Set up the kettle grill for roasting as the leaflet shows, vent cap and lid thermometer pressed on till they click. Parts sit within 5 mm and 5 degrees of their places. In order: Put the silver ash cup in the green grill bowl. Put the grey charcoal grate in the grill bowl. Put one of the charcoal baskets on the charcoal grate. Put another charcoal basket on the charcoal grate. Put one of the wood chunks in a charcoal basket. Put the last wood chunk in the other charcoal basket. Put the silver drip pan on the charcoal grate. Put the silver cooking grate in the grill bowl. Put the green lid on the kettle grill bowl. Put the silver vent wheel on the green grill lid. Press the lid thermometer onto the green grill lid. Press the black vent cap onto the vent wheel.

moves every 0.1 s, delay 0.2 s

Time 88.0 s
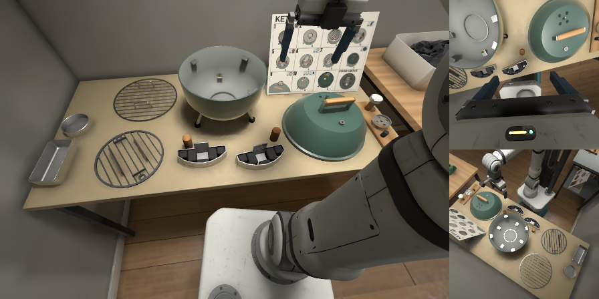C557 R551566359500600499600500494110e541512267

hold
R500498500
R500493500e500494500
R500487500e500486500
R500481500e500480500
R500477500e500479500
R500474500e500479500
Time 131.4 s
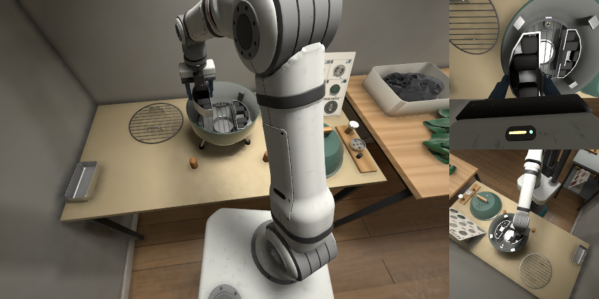C557 R479624392500600499598500518064e518526314

R500539500
R500526499
R500512499
hold
hold
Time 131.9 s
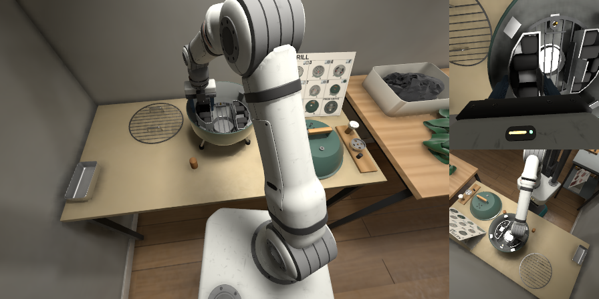C557 R479644394499600499599501513064e514534325

hold
hold
R501504498501500499500
R502510498502500498500
R501516498
R500518500
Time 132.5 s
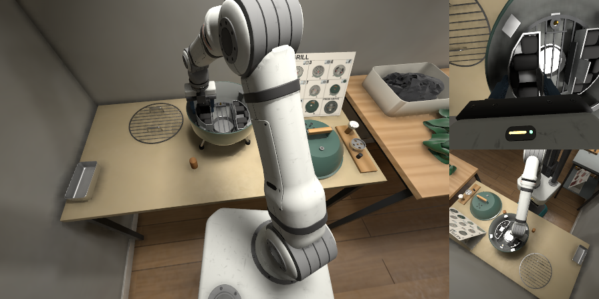C557 R479646394500600501599500513064e514534325

R500516500
R500512499
R500508499
R500507500
hold
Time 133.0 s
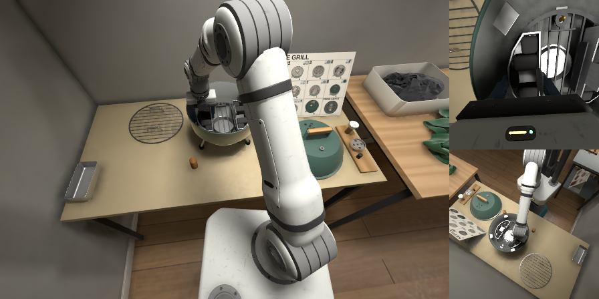C557 R479654394501600501599499513064e512538328

hold
R500501500500500501510
R500501500500500501507
hold
R501501500500500500500
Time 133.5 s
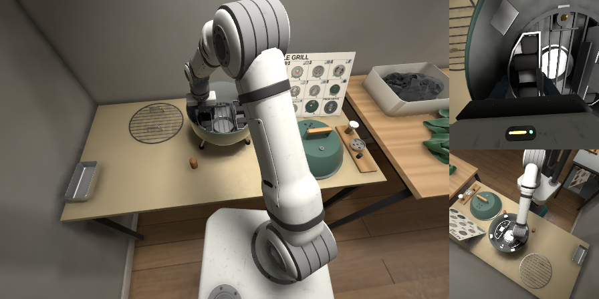C557 R479656394501600501599499513064e511539329

hold
hold
hold
R500489499
R500475499
R500459500
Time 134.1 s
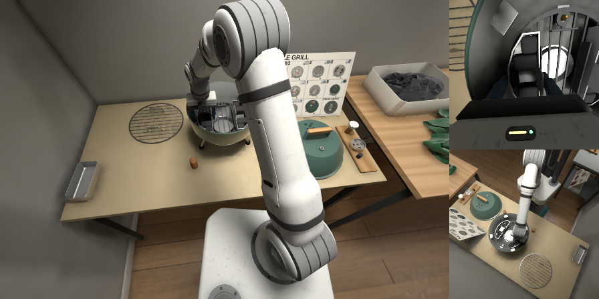C557 R480656394501600501599499513071e511538329

R501449500
R506447497
R514451493
R526464488500495500500
R537478483500489500500
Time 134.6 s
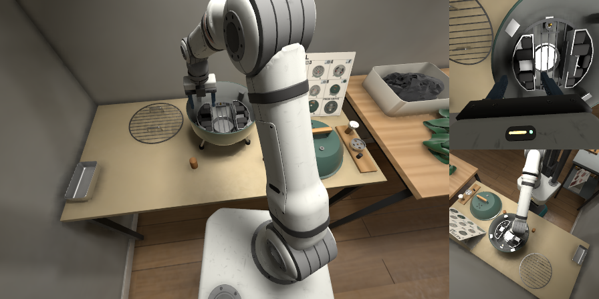C557 R481634393501600501599499513071e516530320

R544489479499487499500
R548496477499487499500
R550500476499487500500
R551500476499488500500
R550500476500488499500
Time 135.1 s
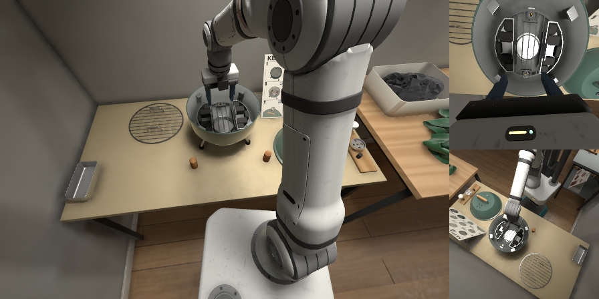C557 R501623384500600501595499531071e528520306

R550500476500488499500
R550500476499488499500
R550501476499488499500
R548507478499486499500
R543514479500486499500
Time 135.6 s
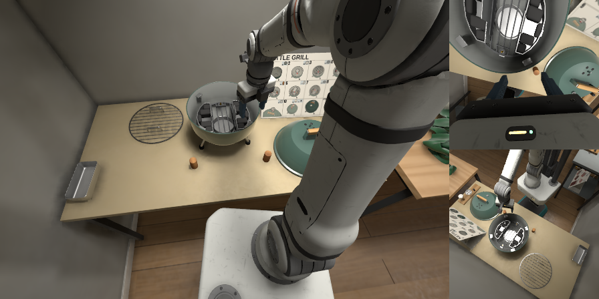C557 R528623371500600501586500552071e538515293

R533529485500492500500
R521542490
R510551496499500499500
R503554499
R500554500
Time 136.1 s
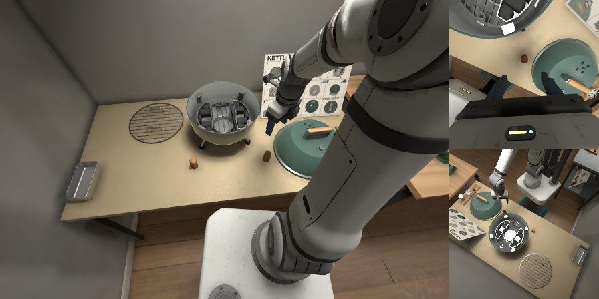C557 R548635362499600501575500566071e543515292

R500551500
R500540500
R500526500
R500512499
hold
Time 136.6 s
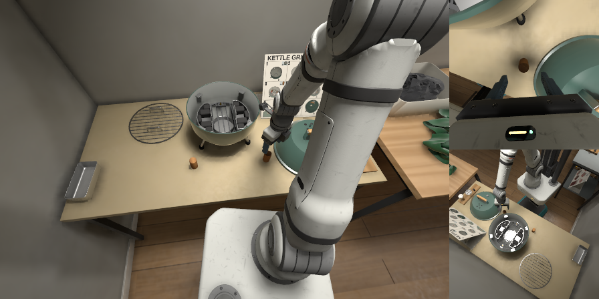C557 R549662361500600500575500566071e545523314

hold
hold
R499505501500500500472
R499510501
R499512501
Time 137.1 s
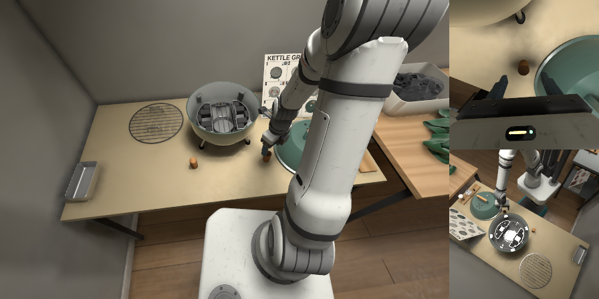C557 R549665361500600500575500566071e545525317

R499512500500499501500
R499516500
R500519500
R500519500
R500516500
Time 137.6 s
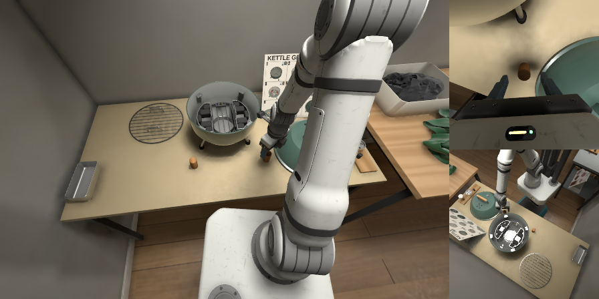C557 R548672362499600500575501566064e546529324

R500510500
hold
hold
hold
R500500500500500500476
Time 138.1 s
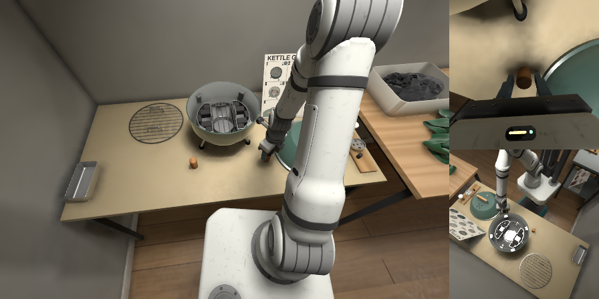C557 R548679362499600500575501567043e546533330

hold
hold
hold
hold
hold
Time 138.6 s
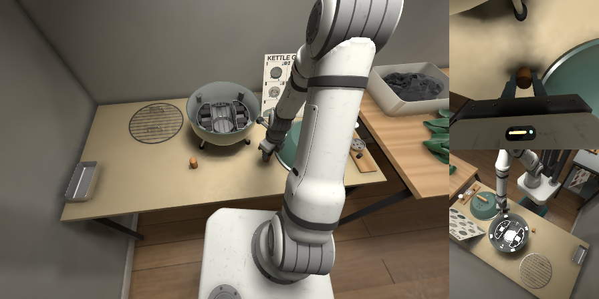C557 R548679362499600500575500567030e546533330

R500498500
R500490500
R500479500
R500465500
R499454501500499500500
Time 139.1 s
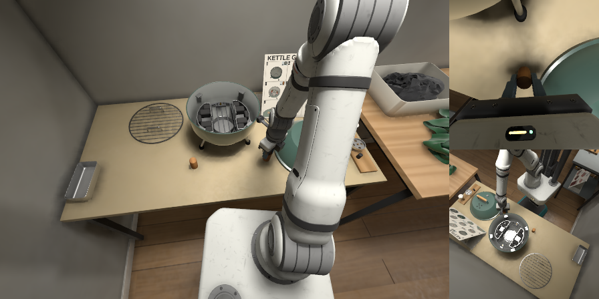C557 R548676362499600500575500567029e546532328

R497448503500493500500
R496447505500487500500
R494448507499483500500
R492449509499482500500
R489451514500481500500
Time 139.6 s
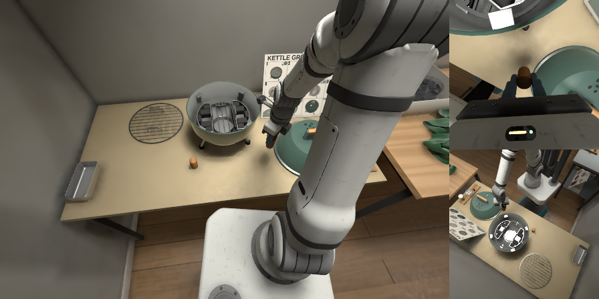C557 R547650363499600500565500576029e544520307

R486454519500481500500
R481461525500481500500
R476468531500481500500
R471478536500481500500
R468487539500481500500
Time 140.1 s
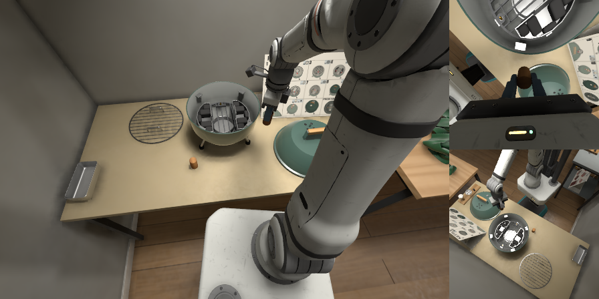C557 R539626373500600500534500594029e541516296

R468497540501481501500
R469506539501482501500
R474519533501483500500
R480530525501484500500
R488530514500490501500
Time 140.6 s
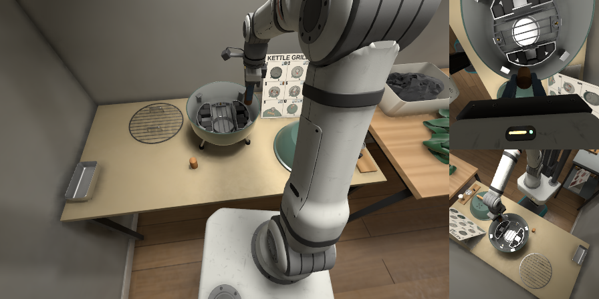C557 R522623394500600500499500600029e536521310

R496523506
R500513501
R501504499501500500500
hold
hold
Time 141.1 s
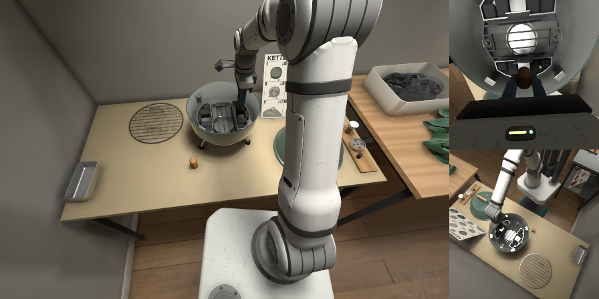C557 R518635399499600500487500599029e532528321

R499505499499500499500
R499511498
R499520499
R500526500
R500525500
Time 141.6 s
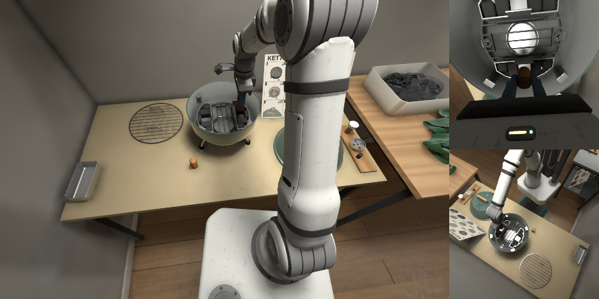C557 R518638399500600499487501599029e532528322

R500520500
R500514499
R500511499
R500510500
R500508500
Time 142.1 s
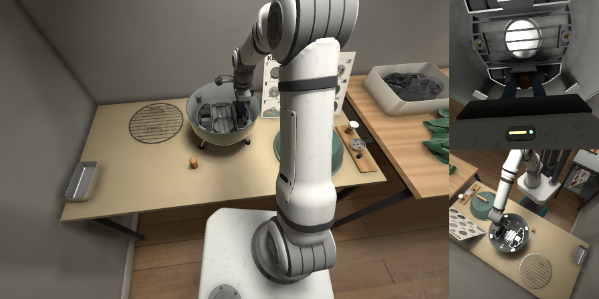C557 R518649399500600499487501599029e531532328

R500504500
hold
hold
R500501500500500500513
hold
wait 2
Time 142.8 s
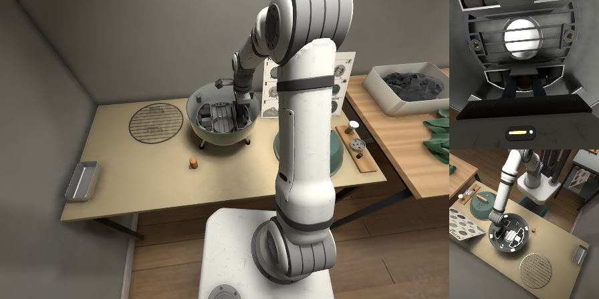C557 R518652399500600499487501599029e531534329

hold
hold
hold
hold
R500488500
R499475499
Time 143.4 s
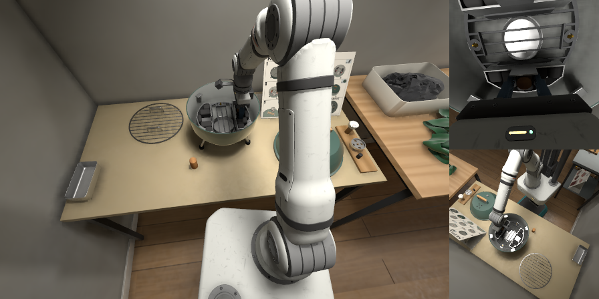C557 R518652399500600499487501599042e531534329

R496461495
R490455490
R480459482500502499500
R472468475500503497500
R466481469500504496500
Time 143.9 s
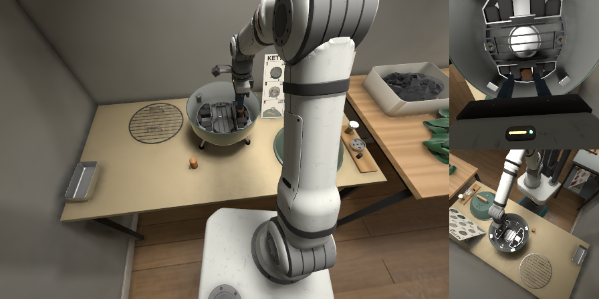C557 R514635396500600500487500599042e531528321

R463492465500505496500
R462497464500505497500
R461499465500504497500
R461500465499504497500
R461501464499505497500
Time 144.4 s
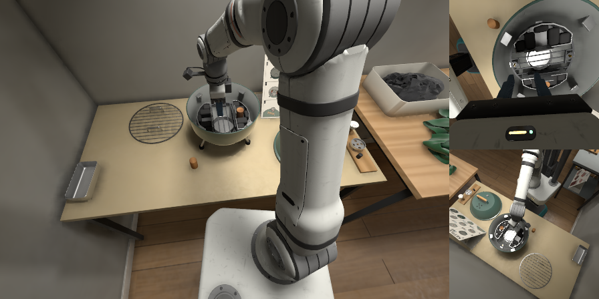C557 R495628378507600500496500600042e525521307

R461503465500505497500
R463508465500505497500
R467521469500504497500
R473533475
R482544485499501500500
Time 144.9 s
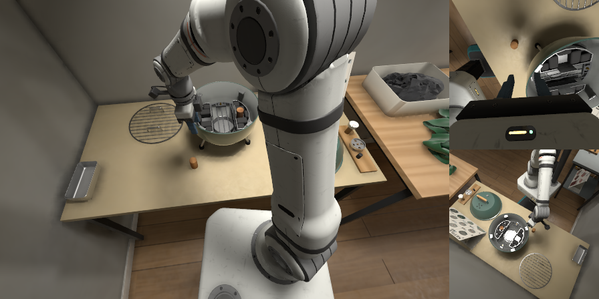C557 R475631359514599500505499600042e517520300

R491550492
R496552497
R499549499
R500537500
R501524500
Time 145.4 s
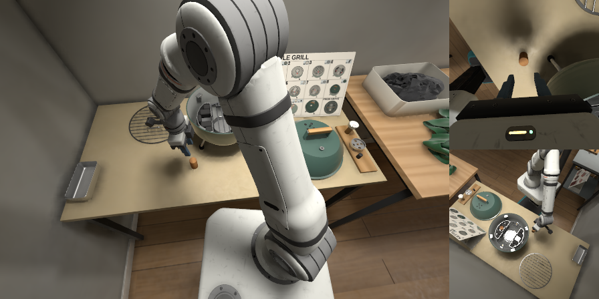C557 R468656353515599499506500600042e504528307

R501511500
hold
R500500500
hold
R500501500
R500509500
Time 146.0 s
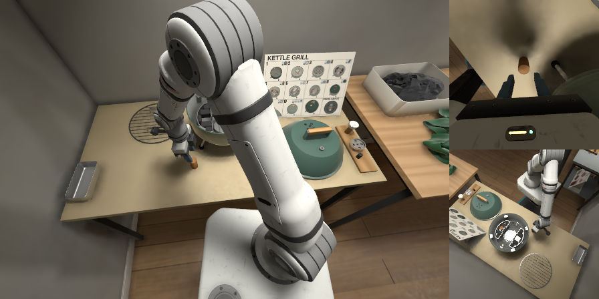C557 R468665353515599499506500600042e499533313

R501518500
R501523500
R500524500
R500521499
R500516499
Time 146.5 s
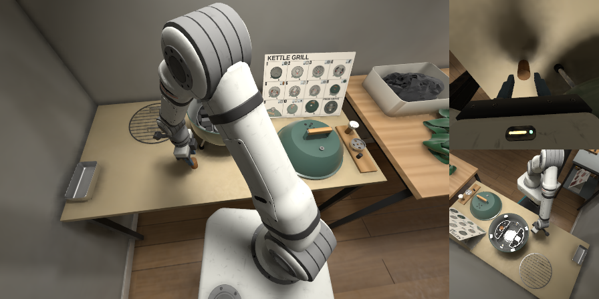C557 R468673353515599499506500600042e496537316

R500508500
hold
R500500500
hold
R500500500500500500477
hold
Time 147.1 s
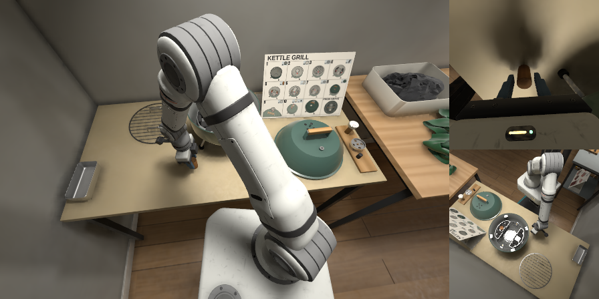C557 R468679353515599499506500600042e493541319

hold
hold
R500498500
R500491500
R500482500
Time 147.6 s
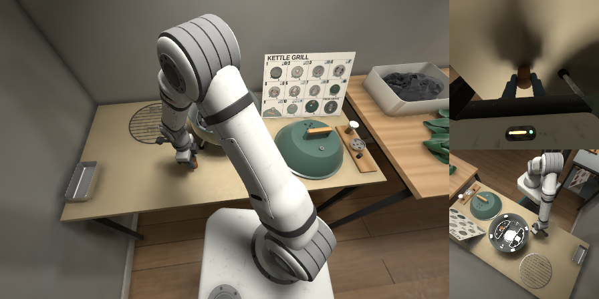C557 R468679353515599499506500600029e493541319

R501469499
R500457500
R500450500
R500448500
R500447500
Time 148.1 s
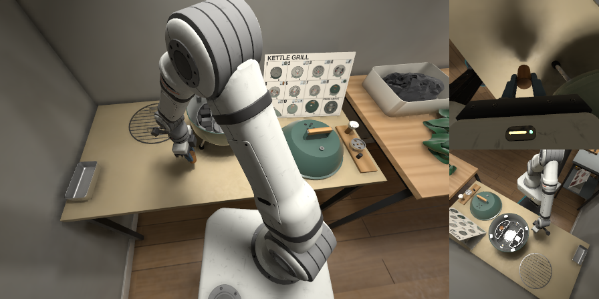C557 R468663353514599499506500600029e498534313

R501447501
R502448505
R504451512
R507458524500498500500
R511467535500495499500
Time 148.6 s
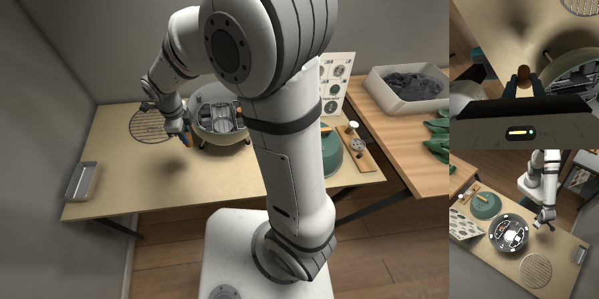C557 R469634354514599499506500600029e511522301

R514480544500493499500
R515492549500492499500
R515500551501492499500
R515506550501492500500
R514516544501493500500
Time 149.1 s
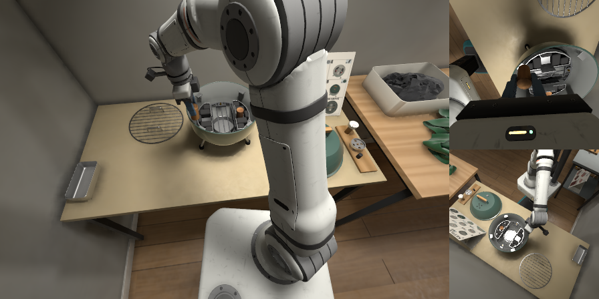C557 R475622376515599500495501600029e515523306

R511525536
R506526522
R502521509
R500511501
R500504499
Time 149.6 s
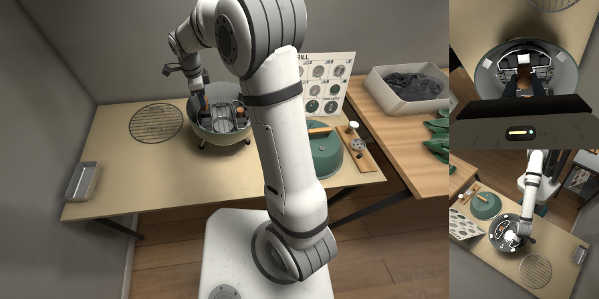C557 R481632394515599502487500599029e513532320

hold
hold
R501505500500499500500
R502511499
R502519499
R500525500
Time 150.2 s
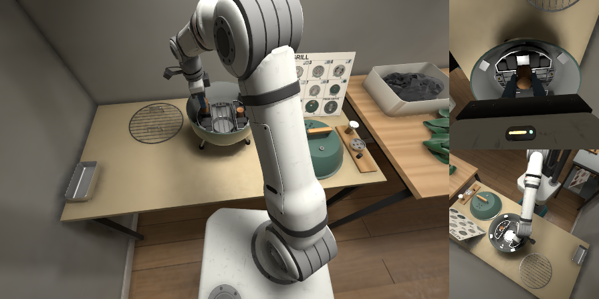C557 R481635395515599502487500599029e512533322

R500526500
R500522500
R500516499
R500512499
R500509500
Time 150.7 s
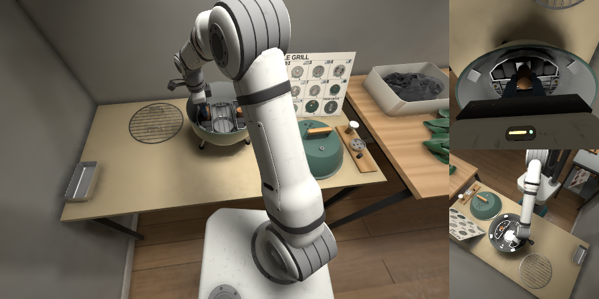C557 R482647394515599502487500599029e510537326

R500507500
R500505500
hold
hold
R500501500500500500513
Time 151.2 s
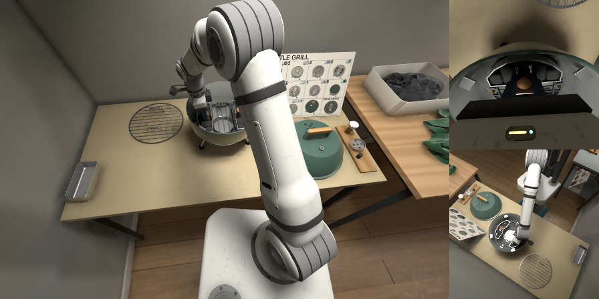C557 R482652394515599502487500599029e509538328

hold
hold
hold
hold
hold
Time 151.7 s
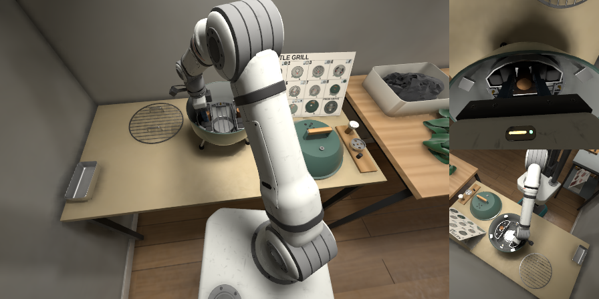C557 R482652394515599502487500599042e509539328

R500488500
R499475499
R496462497
R490455494
R481460487500500501500
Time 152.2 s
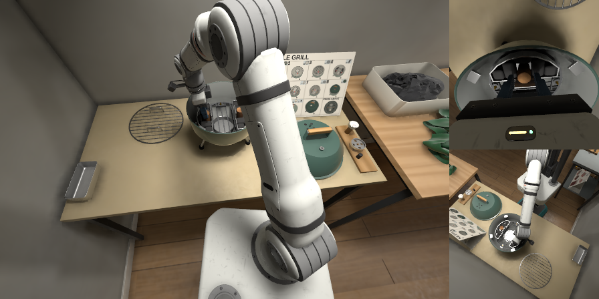C557 R481645394515599502487500599042e510536326

R472471481
R464486476500501501500
R458497473500501502500
R456504471
R456507471500500501500
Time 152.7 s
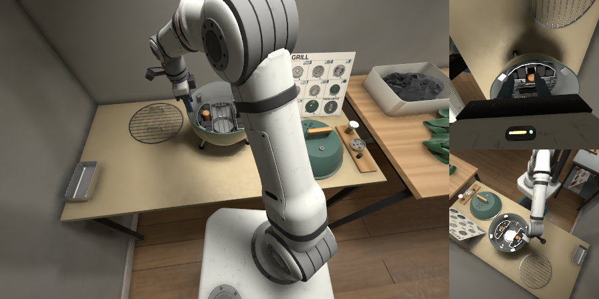C557 R467630385513599503487499599042e509530316

R456510471500501502500
R457511471500501503500
R457512472501500503500
R456513472501500502500
R457513472500501502500
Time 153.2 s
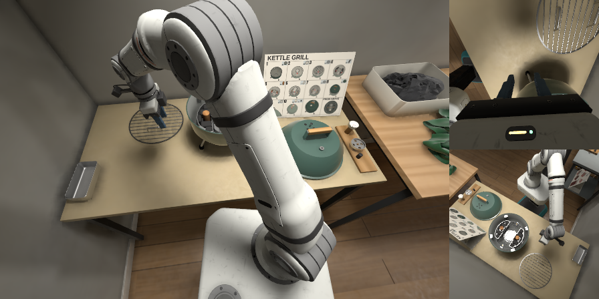C557 R443634369510599503488498599042e498532311

R458514472500501502500
R457514472500500502500
R457515472500500502500
R457515472501501502500
R458514472501501502500
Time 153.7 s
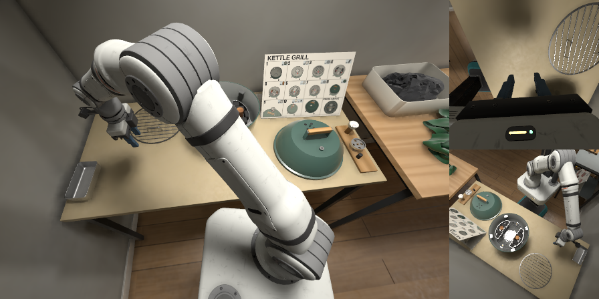C557 R420642353508600504489497599042e485539307

R457514472500500503500
R457515472500500503500
R458515472
R458514472501500502500
R457514472
